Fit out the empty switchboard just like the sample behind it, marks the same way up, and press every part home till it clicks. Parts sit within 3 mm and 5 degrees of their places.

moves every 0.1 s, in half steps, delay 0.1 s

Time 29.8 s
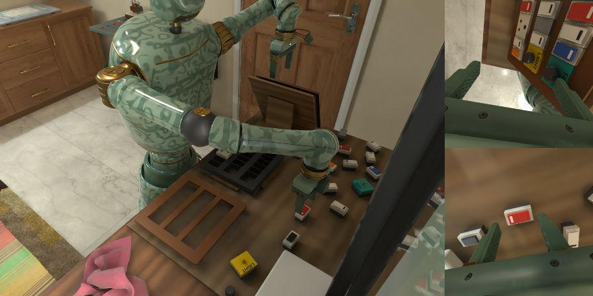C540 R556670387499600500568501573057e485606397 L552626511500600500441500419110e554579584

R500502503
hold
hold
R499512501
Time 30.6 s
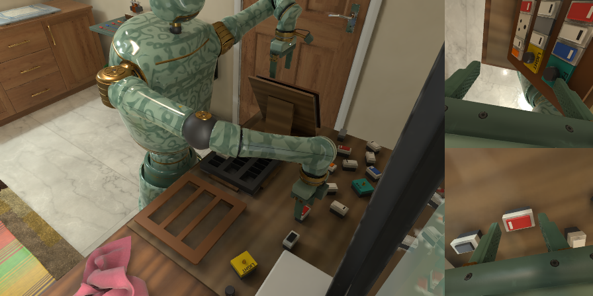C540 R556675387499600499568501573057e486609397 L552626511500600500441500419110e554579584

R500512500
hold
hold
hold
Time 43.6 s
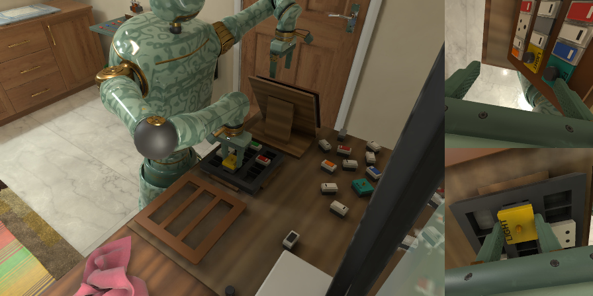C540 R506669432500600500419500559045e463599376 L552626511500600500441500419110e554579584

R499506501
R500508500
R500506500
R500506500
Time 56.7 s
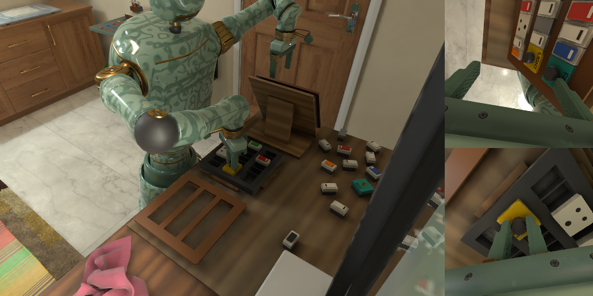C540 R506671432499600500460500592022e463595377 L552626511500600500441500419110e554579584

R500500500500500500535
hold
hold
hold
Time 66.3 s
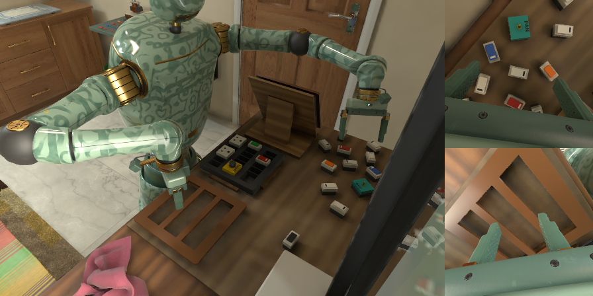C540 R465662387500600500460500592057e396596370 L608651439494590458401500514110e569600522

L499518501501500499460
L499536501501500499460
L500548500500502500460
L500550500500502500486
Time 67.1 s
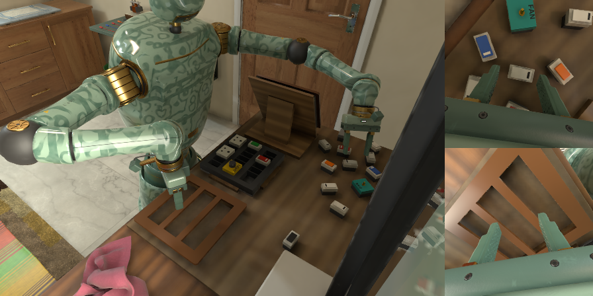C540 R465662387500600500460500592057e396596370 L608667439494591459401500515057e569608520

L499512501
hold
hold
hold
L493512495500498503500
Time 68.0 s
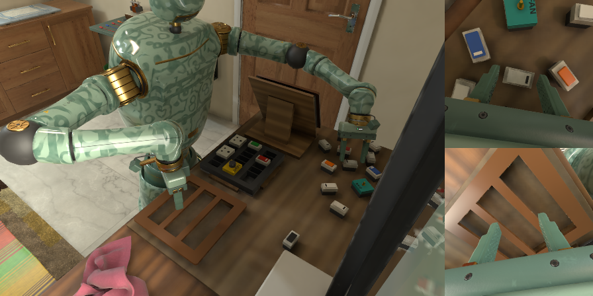C540 R465662387500600500460500592057e396596370 L606674437493590458401498513057e568612519

L499510501
L499504501
L500500500
hold
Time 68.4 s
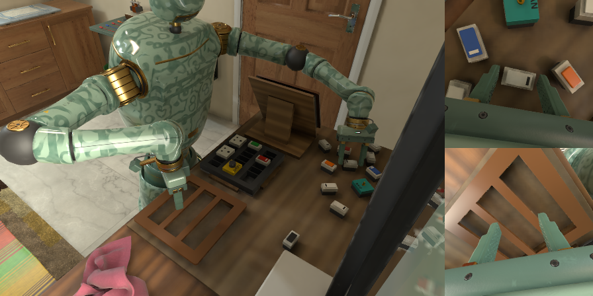C540 R465662387500600500460500592057e396596370 L606677437493590458401498513057e568614519

hold
L499498501500500500460
L499498501500500500460
L499498501500500500460
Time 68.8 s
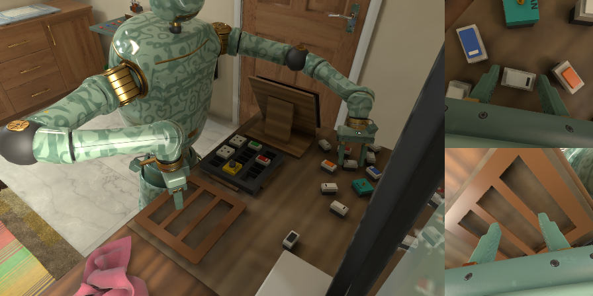C540 R465662387500600500460500592057e396596370 L606677437493590458401498513049e568614519

L500498500500500500490
L500496500500500500490
L497484500501502499490
L493468498503508497500
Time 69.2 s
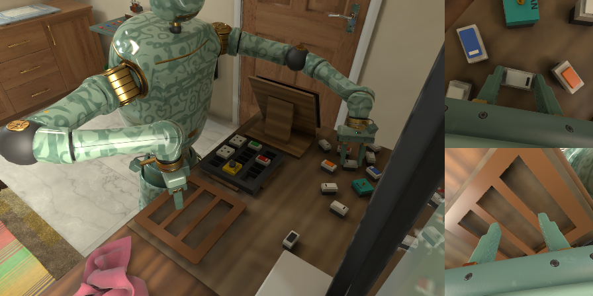C540 R465662387500600500460500592057e396596370 L606677437493590458401498513045e568614519

L474454489509526489500
L450444478518546481500
L423444470524566475500
L406450469528580474500
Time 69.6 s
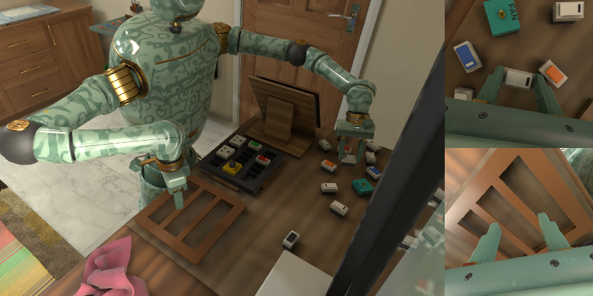C540 R465662387500600500460500592057e396596370 L601668435493593465405505531045e568607517

L396460473531588474500
L391468476532588476500
L383476480532588479500
L380482485532590481500
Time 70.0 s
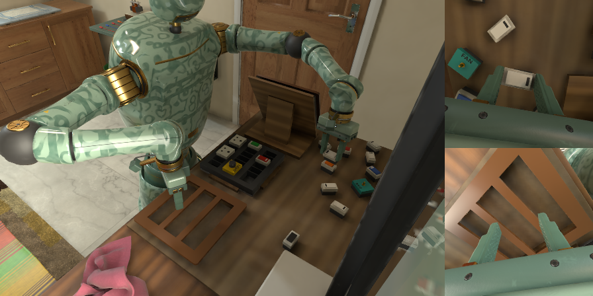C540 R465662387500600500460500592057e396596370 L580659429498599488441509581045e563596506

L381488492533590483500
L381492495536590486500
L384494501537588490500
L391494506538588494500
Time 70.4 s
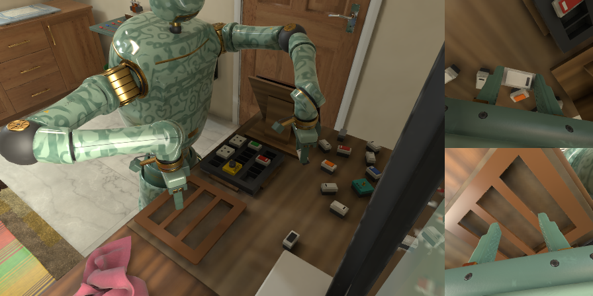C540 R465662387500600500460500592057e396596370 L555657427510599509504490599045e554587494

L399496512538588497500
L406498519540586502500
L420502528539584510500
L431504534539586516500
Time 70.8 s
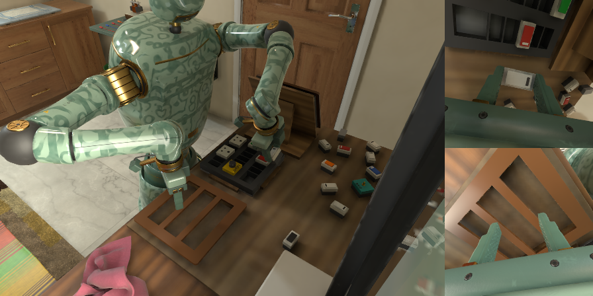C540 R465662387500600500460500592057e396596370 L533656430525594525561465571045e540581482

L443506542537586520500
L453508546537586526500
L467510552534584531500
L481514556533580535500
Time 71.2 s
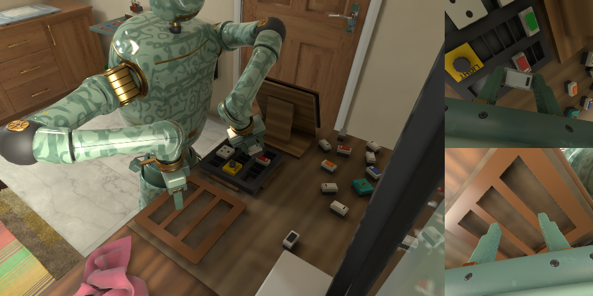C540 R465662387500600500460500592057e396596370 L521658438531589532593464509045e535577479

L491514555528572537500
L498516548523562533500
L500522535516546526500
L502530526511532517500
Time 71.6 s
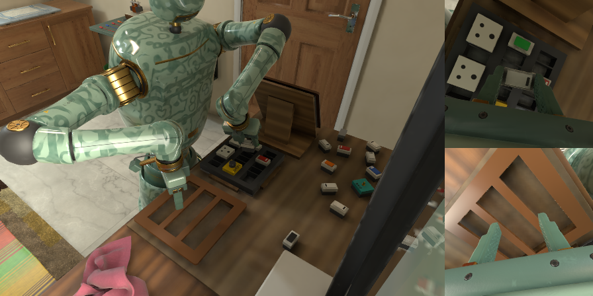C540 R465662387500600500460500592057e396596370 L518661449527590535588491454045e540576484

L499528514505518509500
L500520506
L500510500
L500504500
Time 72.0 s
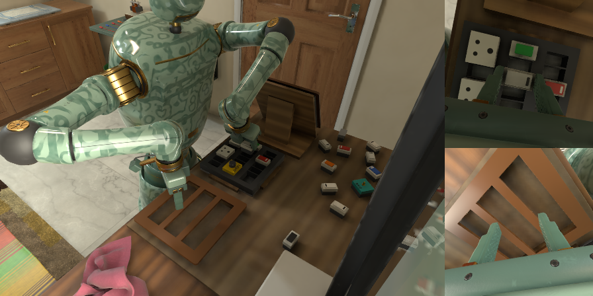C540 R465662387500600500460500592057e396596370 L519666452525590535580501440045e542579484

hold
hold
hold
L499500496
L496502493499500501500
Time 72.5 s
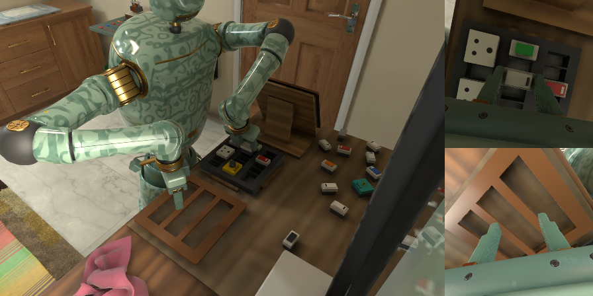C540 R465662387500600500460500592057e396596370 L519667452525590535580501440045e542580484

L497504494
L499508499497500500500
L499510501
L499512501
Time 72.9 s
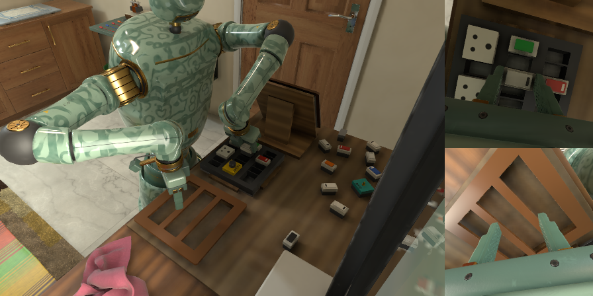C540 R465662387500600500460500592057e396596370 L518668451525591534580501441045e542581484

L499512501
L500510500
L501512501
L500514503
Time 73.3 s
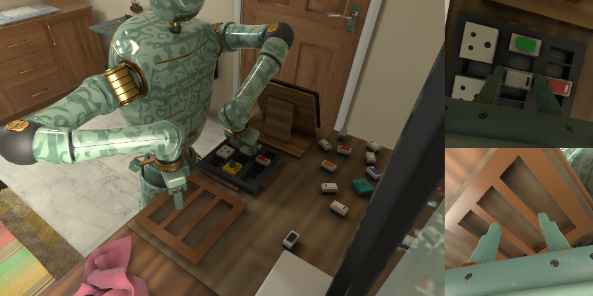C540 R465662387500600500460500592057e396596370 L518670451525591534580500441045e542582483

L500514503
L500512503
L500514503
L501518501
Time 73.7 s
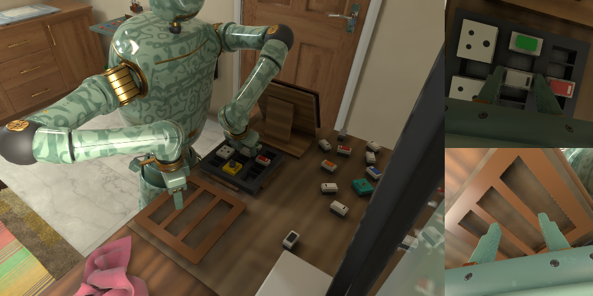C540 R465662387500600500460500592057e396596370 L518672451525591534580500441045e542584483

L501520501
L501518501
L501524501
L501500499
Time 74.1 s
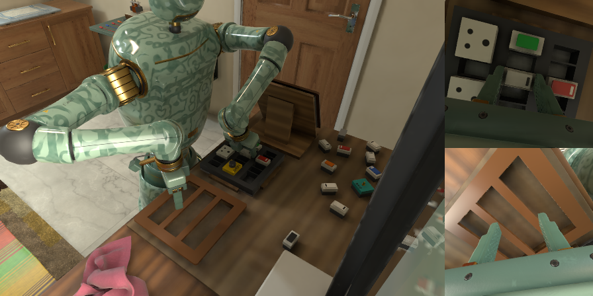C540 R465662387500600500460500592057e396596370 L518674451525591534580500441045e542585482

L501500501
hold
hold
hold
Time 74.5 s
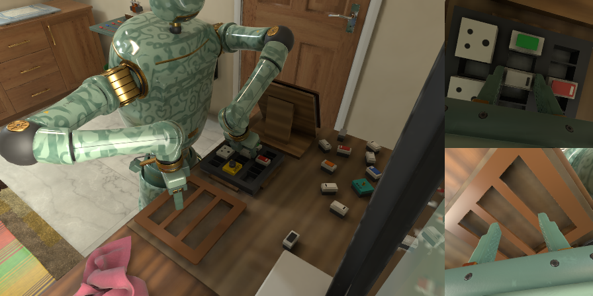C540 R465662387500600500460500592057e396596370 L518674451525591534580500441045e542585482

L500500500
L500500500500500500512
R513500496500512500500
R532500490500528500500
R559500484500536500500 L500488503
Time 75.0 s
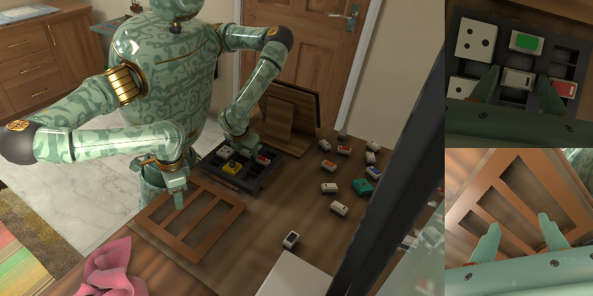C540 R466662387500600500463500593057e397596369 L518674451525591534580500441057e542585482

R581502479500538500500 L500470503
R600502473500540500500 L504444504
R610502469499538499500 L507422507500502503500
R615502468499538499500 L513404518497502506500
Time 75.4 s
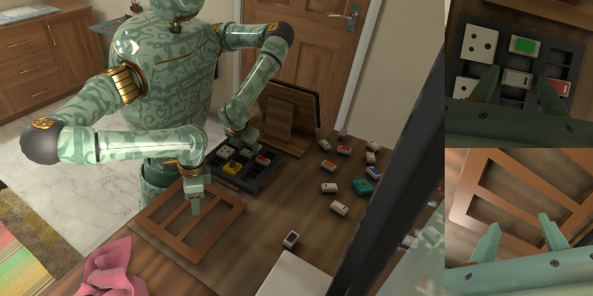C540 R482662382499600500490500599057e414593366 L519668452525591534580500440057e543580484

R616502469499538499500e606496506 L520392528495502510500
R616502469500538497500e608496514 L527386535492500512500
R617502468500538497500e607504521 L530386538491500511500
R616502466499538499500 L532386541490500509500
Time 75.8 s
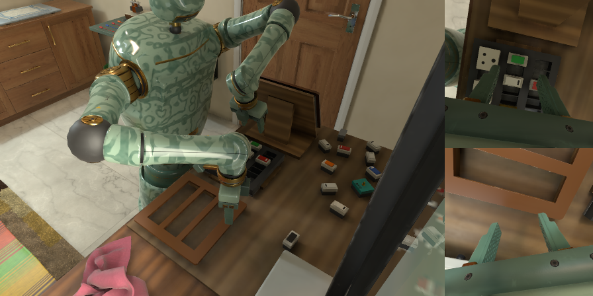C540 R506663375499600500517500598057e437591367 L523646456520593530579503439057e547566498

R615506468499538499500 L531390542488500508500
R610508469497538497500 L536392548487500507500
R600512470497538497500 L542398557486498508500
R579518476497538497500 L552424571486498508500
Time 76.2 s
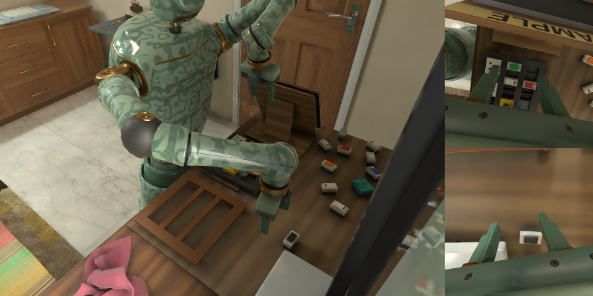C540 R530665368499600500544500590057e460595375 L531622465514597521579501439057e551554520

R560522483499538499500 L563454586488498508500
R534522490499526499500 L567490596490500507500
R514520495 L565514600491500508500
R503512494 L560534600491500508500e521570623
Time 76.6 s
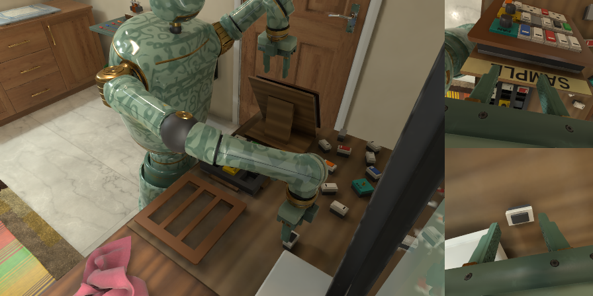C540 R543669365499600501565500576057e476602386 L543612482509599511580500440057e555555548

R500504497 L553546598493500507500e512580617
L543550594494500505500e504588605
L533550586496498504500e493584593
L526542569497498503500
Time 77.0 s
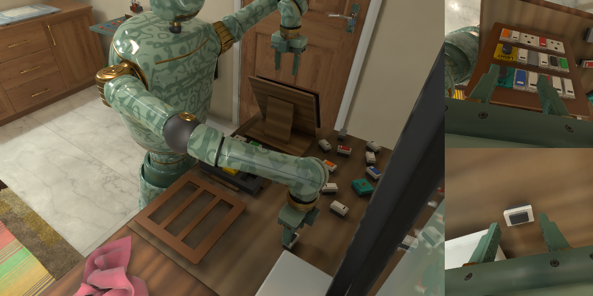C540 R544671364500600500565500576057e476603387 L555620502503600504580500439057e558571573

L518534552497500503500
L511522536
R499500501 L507516526e495530521
L504508513501498501500
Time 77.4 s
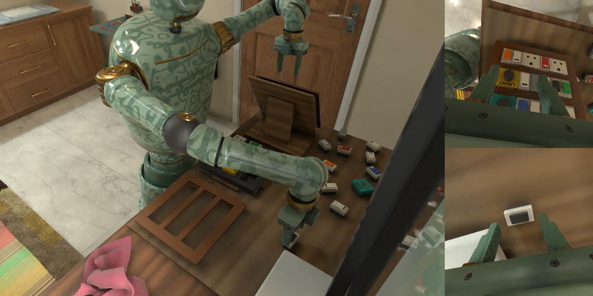C540 R544671364500600500565500576057e476603386 L560627514501600501580500440057e554583586

hold
L499500501500500500500
hold
L499498501
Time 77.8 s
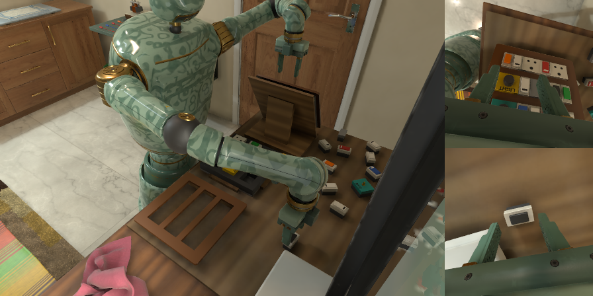C540 R544671364500600500565500576057e476603386 L560628515501600501580500441057e554585587

R499508501
R499522501499500501500
R500530503
R500532503
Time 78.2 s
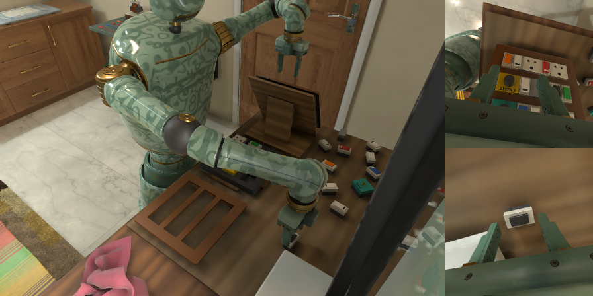C540 R544673364499600499565501576057e476604387 L560628515501600501580500440057e554585587

R499522501
R499512499
R500506500
hold
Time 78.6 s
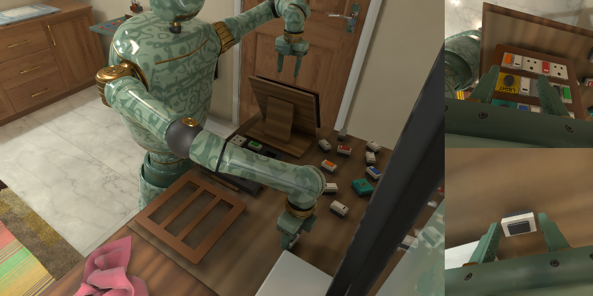C540 R544678364499600499565501576057e477607388 L560628515501600501580500440057e554585587

hold
hold
R497498500500500500460
R497498500500500500460
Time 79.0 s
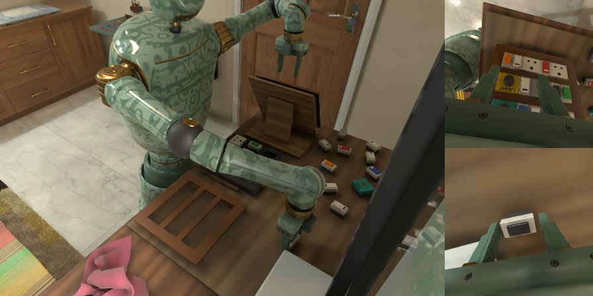C540 R544679364499600499565501576057e477608388 L560628515501600501580500440057e554585587

R500498500500500500490
R500498500500500500490
R499492501500500500490
R499474501
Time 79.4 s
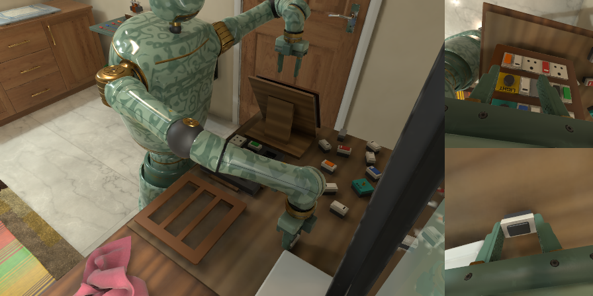C540 R544679364499600499565501576045e477608388 L560628515501600501580500440057e554585587

R497452508500492500500
R495432524500474500500
R488424546500458500500
R481430574500450500500
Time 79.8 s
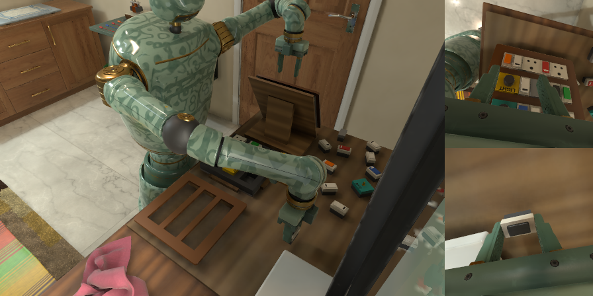C540 R544670366499600499559501581045e475601385 L560628515501600501580500440057e554585587

R475448597501448501500
R473468609501448501500
R471482616501448501500
R471492616501450501500
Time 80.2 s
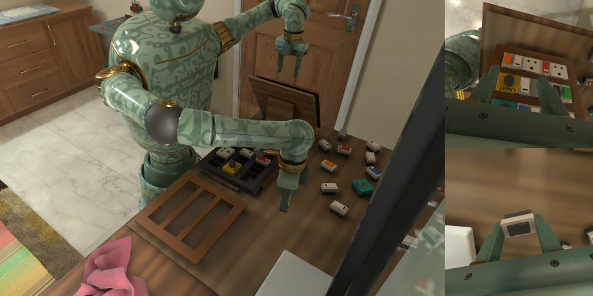C540 R539659385500600498525502597045e468591381 L560628515501600501580500440057e554585587

R471498619503448500500
R473500618503448500500
R471500619501448501500
R473500618501448501500
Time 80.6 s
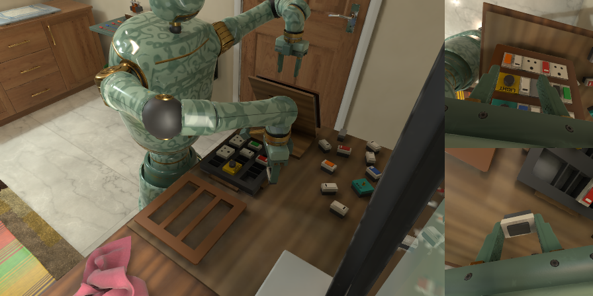C540 R534658409501600499488501599045e468588382 L560628515501600501580500440057e554585587

R473502618501448501500
R473504618501450501500
R471506616501448501500
R473512607501448501500
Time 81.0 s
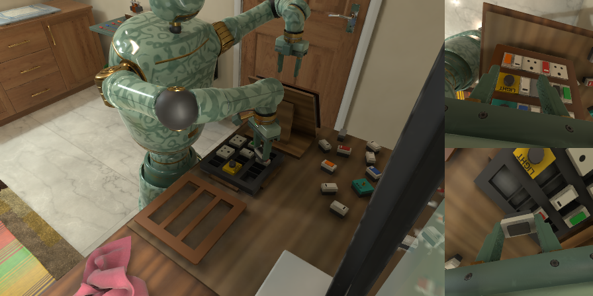C540 R528658434500600499453501588045e475586388 L560628515501600501580500440057e554585587

R477520592503450500500
R485526566501456499500
R490528542501464499500
R495526521500480500500
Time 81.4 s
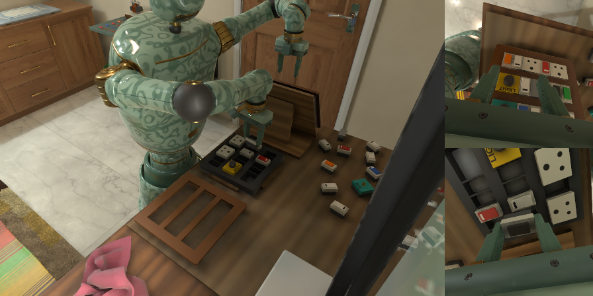C540 R524662453500600499425501566045e483588396 L560628515501600501580500440057e554585587

R497518506
R499508501
R500502500
hold
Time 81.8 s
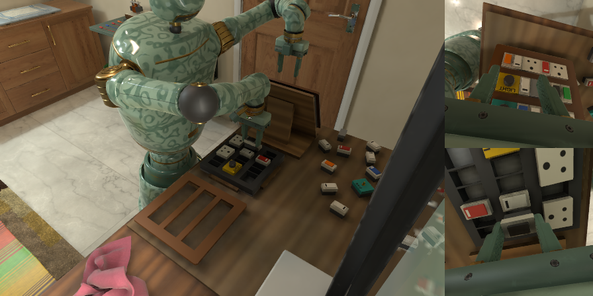C540 R523666455500600499419500559045e485590398 L560628515501600501580500440057e554585587

hold
hold
R499504499503500500500
R500508497
R499510499
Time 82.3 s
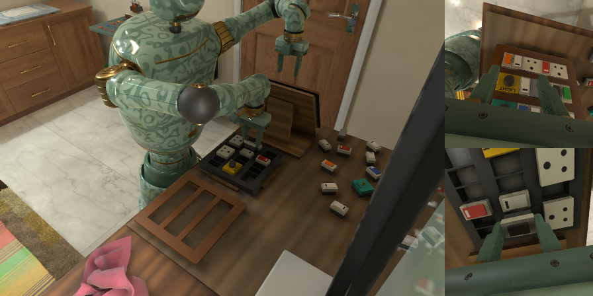C540 R523667455500600501419500559045e485590398 L560628515501600501580500440057e554585587

R500510500500502500500
R499512501
R499512501
R499510501
